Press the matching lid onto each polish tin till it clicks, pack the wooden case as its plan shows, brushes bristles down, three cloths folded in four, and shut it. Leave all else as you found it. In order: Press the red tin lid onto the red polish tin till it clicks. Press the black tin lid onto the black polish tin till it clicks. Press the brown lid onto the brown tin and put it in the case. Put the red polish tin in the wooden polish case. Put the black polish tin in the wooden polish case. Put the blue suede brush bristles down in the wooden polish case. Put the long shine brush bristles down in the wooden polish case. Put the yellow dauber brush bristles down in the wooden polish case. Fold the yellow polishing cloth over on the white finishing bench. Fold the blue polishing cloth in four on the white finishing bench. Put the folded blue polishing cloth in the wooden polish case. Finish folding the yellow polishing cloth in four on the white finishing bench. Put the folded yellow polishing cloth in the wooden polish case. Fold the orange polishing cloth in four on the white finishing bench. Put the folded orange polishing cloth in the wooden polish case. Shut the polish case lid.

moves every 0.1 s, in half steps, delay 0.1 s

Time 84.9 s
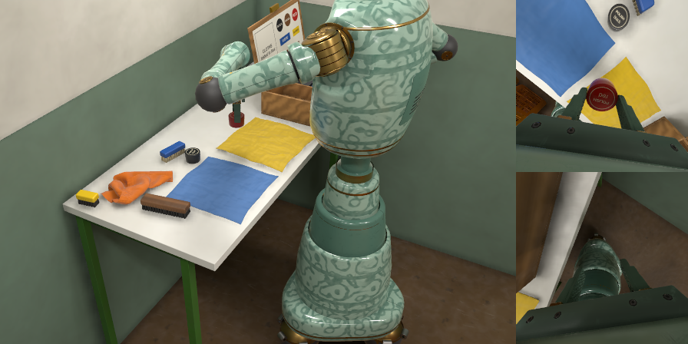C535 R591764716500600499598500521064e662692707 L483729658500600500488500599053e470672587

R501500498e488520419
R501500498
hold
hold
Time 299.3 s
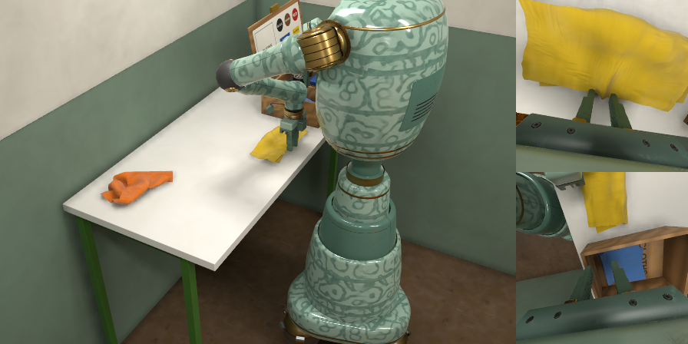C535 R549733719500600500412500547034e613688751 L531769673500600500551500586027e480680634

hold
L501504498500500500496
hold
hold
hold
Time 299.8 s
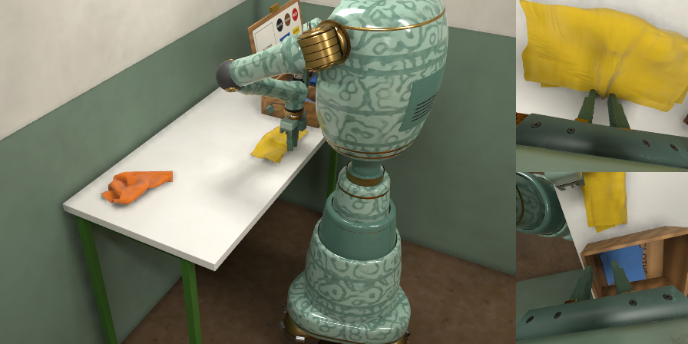C535 R549733719500600499412500547034e613688751 L531769673499600500551500586023e480680634

L500504497501500498496
hold
hold
hold
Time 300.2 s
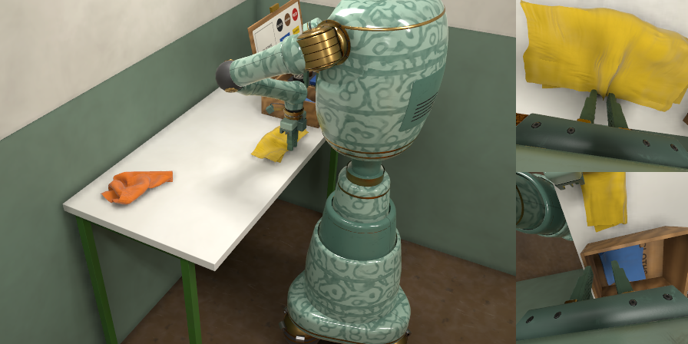C535 R549733719500600499412500547034e613688751 L531769673500600501551499586019e480680633

L500504500498500499496
hold
hold
hold
L500504500500500500496
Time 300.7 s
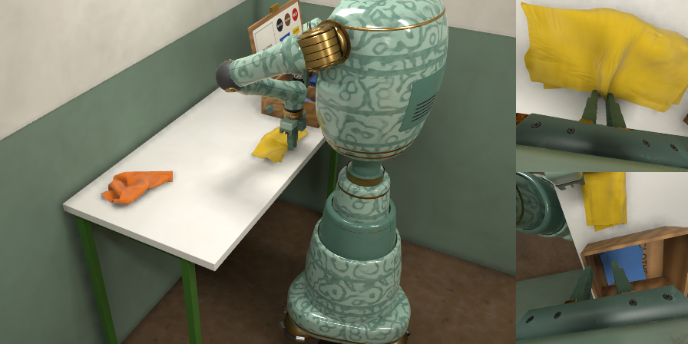C535 R549733719500600500412500547034e613688751 L531769673500600500551500586015e480680633

hold
hold
hold
L500504497500500500494
L500504497500500500494
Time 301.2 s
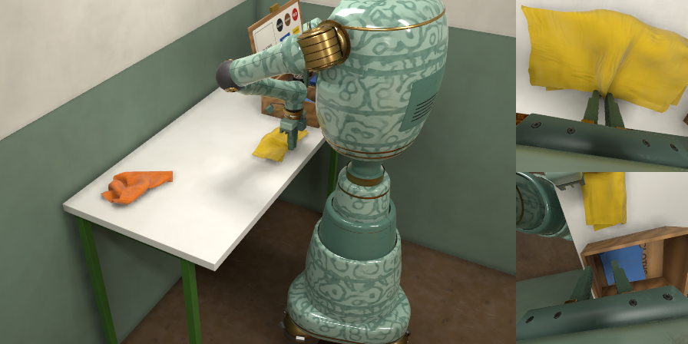C535 R549733719500600500412500547034e613688751 L531769673500600500551500586004e480680634

hold
hold
hold
L500506500
hold
L500504497
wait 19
L500506500
hold
L500504497
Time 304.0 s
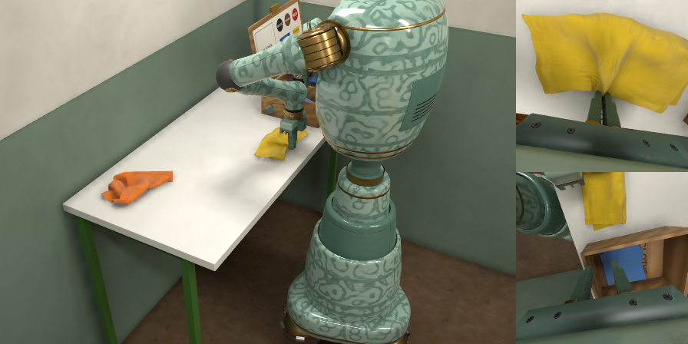C535 R549733719500600499412500547034e613688751 L531769673500600501551499586004e480680634

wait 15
L500506500
hold
L500504497
hold
hold
hold
hold
hold
hold
L500498500
hold
L497490500500498500500
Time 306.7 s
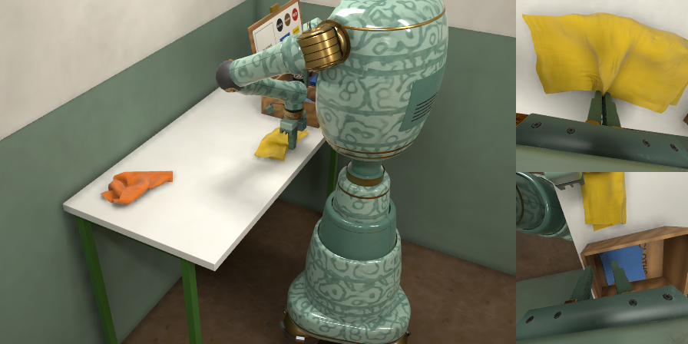C535 R549733719500600499412500547034e613688751 L531769673500600500551500586004e480680634

L496482502
L495474503
L496472502
L495472503
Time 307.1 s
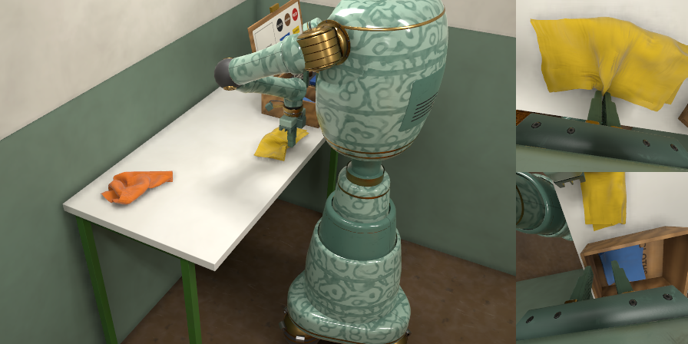C535 R549733719500600499412500547034e613688751 L530764674500600501550500587004e478677634

L496476502498498499500
L496482502
L499490502
L500494500
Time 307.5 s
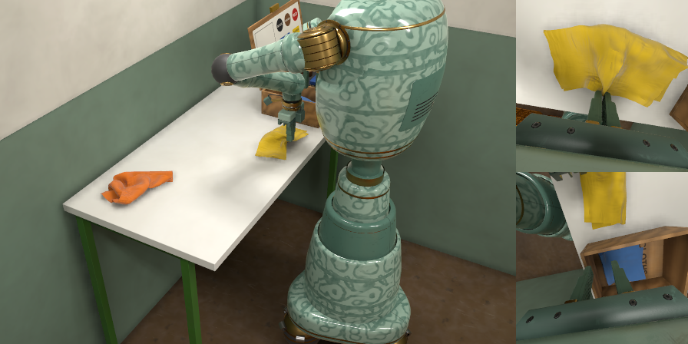C535 R549733719500600499412500547034e613688751 L529760674501600500549500587004e477674634

hold
hold
L501500498
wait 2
L500496500
L499492502
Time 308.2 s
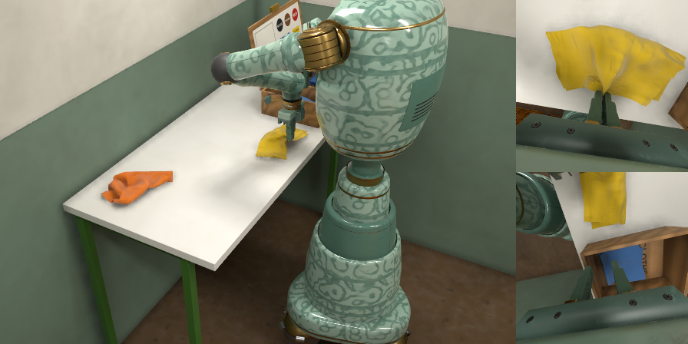C535 R549733719500600499412500547034e613688751 L529760674501600500549500587004e477674634

L495486503
L490480505499502502500
L488476505
L486472507
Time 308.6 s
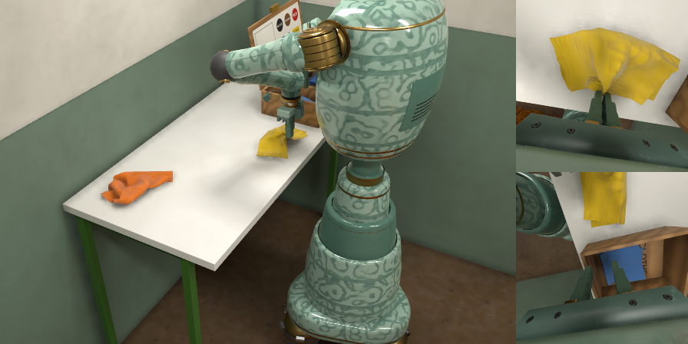C535 R549733719500600499412500547034e613688751 L527757675500600499550500587004e476671634

L485472508
L482474508
L481476510
L477478512
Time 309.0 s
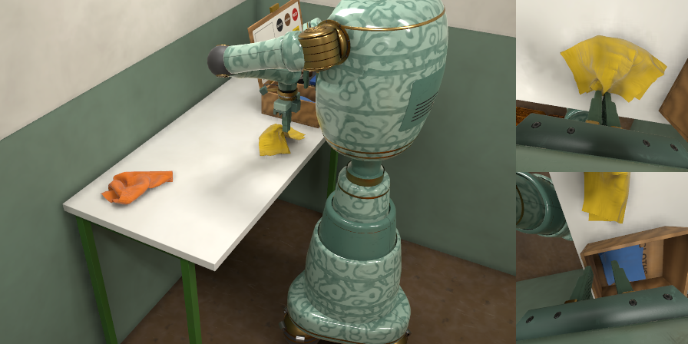C535 R549733719500600499412500547034e613688751 L523751677500600499550501587004e474667633

L476480513
L476484513
L477486512
L481486510502500501500
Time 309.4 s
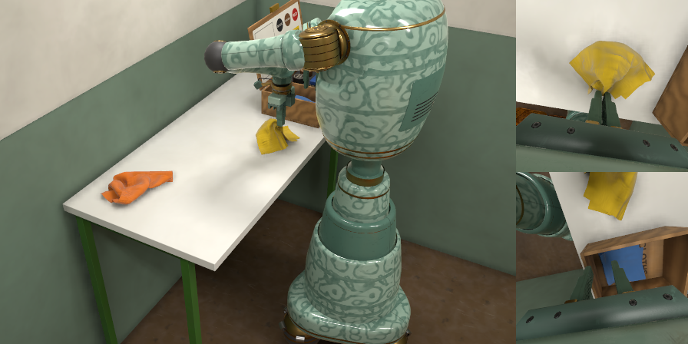C535 R549733719500600499412500547034e613688751 L518747680500600499550501586004e472663632

L486490507
L492494503
hold
L500498500
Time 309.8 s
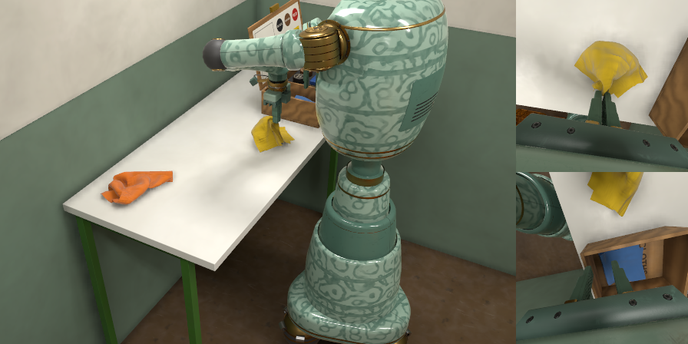C535 R549733719500600499412500547034e613688751 L516746681499600500550500587004e472662631

hold
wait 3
R498500496500504500500 L500500500501500498500
R497502492500508500496 L498500499
R493504486500514500500 L497502497502502494500
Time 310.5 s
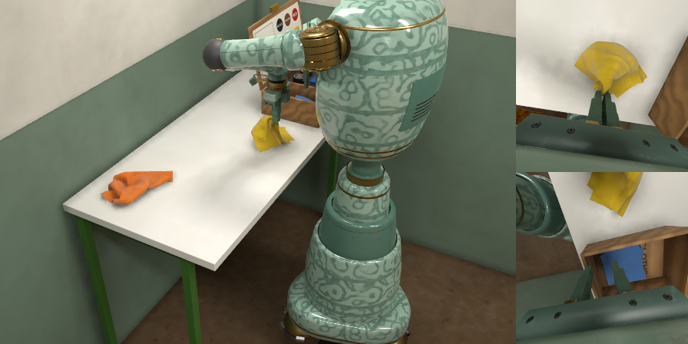C535 R548733718500600499413500549030e613688750 L516746681500600500550500586004e471662631

R491506479500520500496 L495504496504502493500
R487506473500526500500 L491504495506502490500
R485506469500528500495 L491504495506502490500
R483508467500530500500 L491504495506502487500
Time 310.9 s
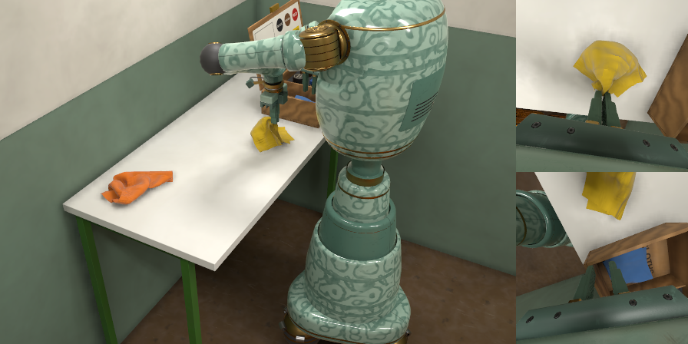C535 R546735713500600499423500563021e608689749 L515747680507600504551493586004e469664625

R485508469500530500496 L491504495506500487500
R485508469500530500500 L491504495506500487500
R485508469500532500495 L493504496506502490500
R485512469500530500500e476514482 L494504495506502490500
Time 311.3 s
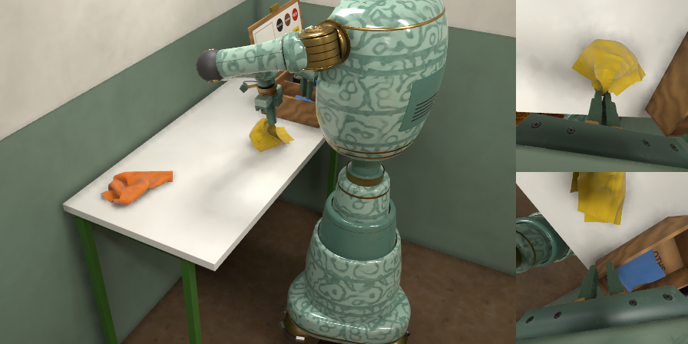C535 R543737707500600500439500579012e603690747 L513748679516598508551485585004e468666618

R485514471500530500497e478516479 L494504495506502487500
R485520469500530500500 L491504495506502487500
R482526466502530501500 L491504495505502488500
R480538465500528500500 L491504495505502488500
